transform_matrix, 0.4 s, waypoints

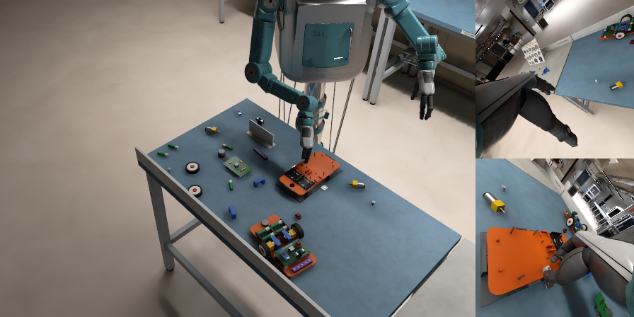R 444 -110 64, 5 0 -100, 98 -18 5, 10, tips 15 29 124, 15 65 125, 6 43 72. L 467 280 327, 0 0 -100, -100 0 0, 96, tips 15 12 123, 21 -106 124, 4 -106 125. Base. Camera 1809 -462 1389, -72 4 -69, 6 100 0
right matrix: 0.178 0.983 0.050 0.444 0.984 -0.178 -0.001 -0.110 0.008 0.049 -0.999 0.064; gripper: 0.010; thumb: 0.015 0.029 0.124; index: 0.015 0.065 0.125; middle: 0.006 0.043 0.072
left matrix: 0.000 -1.000 0.000 0.467 -1.000 0.000 0.000 0.280 0.000 0.000 -1.000 0.327; gripper: 0.096; thumb: 0.015 0.012 0.123; index: 0.021 -0.106 0.124; middle: 0.004 -0.106 0.125
base: 0.000 0.000 0.000

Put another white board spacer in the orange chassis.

right matrix: -0.055 0.997 0.051 0.412 0.999 0.055 0.002 -0.109 -0.001 0.051 -0.999 0.091; gripper: 0.014; thumb: 0.015 0.027 0.124; index: 0.015 0.067 0.125; middle: 0.006 0.044 0.074
left matrix: 0.001 -1.000 0.000 0.467 -1.000 -0.001 0.000 0.280 0.000 0.000 -1.000 0.327
